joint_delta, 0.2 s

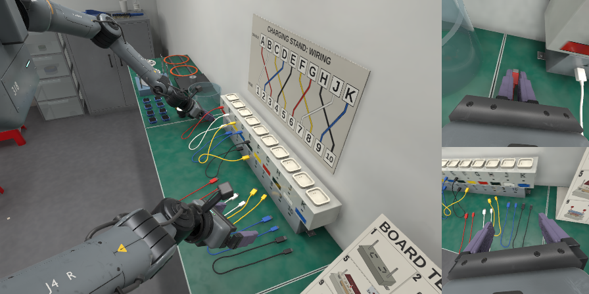R joints 38 84 -79 125 -1 -25 -104, 460 -314 196, 72 27 -64, 35 -94 0, 94. L joints 61 47 -118 65 10 -19 -74, 636 408 20, 76 0 -64, 1 -100 0, 15. Torso joints 524. Base. Camera 294 -663 713, 27 74 -61, 94 -34 1

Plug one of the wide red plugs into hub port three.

R500500500500501499500500 L505514498524502491494485 B500500500
